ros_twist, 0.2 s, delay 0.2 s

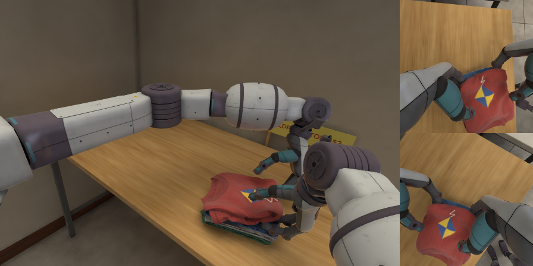R 732 137 916, -34 72 -60, 50 -40 -77, 60, tips 21 19 153, 30 97 155, 5 101 156. L 814 233 915, -78 19 -60, -49 41 77, 60, tips 21 -19 153, 30 -98 154, 5 -101 155. Base. Camera 393 -169 1321, 37 82 -44, 93 -36 9

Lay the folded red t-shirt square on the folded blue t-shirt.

right_twist: {linear: {x: 0.042, y: -0.053, z: 0.001}, angular: {x: -0.01, y: -0.02, z: 0.00}}
right_gripper: {position: 0.058}
right_thumb: {thumb_x: 0.000, thumb_y: 0.000, thumb_z: 0.000}
right_index: {index_x: 0.000, index_y: 0.000, index_z: 0.000}
right_middle: {middle_x: 0.000, middle_y: 0.000, middle_z: 0.000}
left_twist: {linear: {x: 0.061, y: -0.030, z: 0.001}, angular: {x: -0.02, y: -0.04, z: 0.00}}
left_gripper: {position: 0.058}
left_thumb: {thumb_x: 0.000, thumb_y: 0.000, thumb_z: 0.000}
left_index: {index_x: 0.000, index_y: 0.000, index_z: 0.000}
left_middle: {middle_x: -0.001, middle_y: 0.006, middle_z: -0.002}
cmd_vel: {linear: {x: 0.000, y: 0.000}, angular: {z: 0.00}}
